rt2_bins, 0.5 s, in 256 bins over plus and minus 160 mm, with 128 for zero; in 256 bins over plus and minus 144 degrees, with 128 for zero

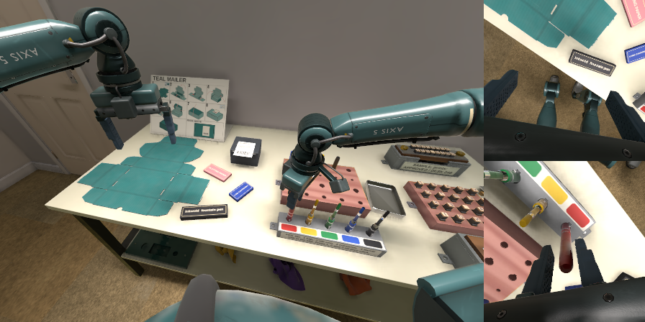R 386 -213 125, 0 -1 -100, -59 81 -1, 28. L 506 139 281, 0 0 -100, 0 -100 0, 110. Base. Camera 113 -16 514, 76 -14 -64, -19 -98 0

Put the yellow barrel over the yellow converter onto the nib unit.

0 128 128 157 128 128 140 191 128 128 128 128 128 128 0 128 128 128
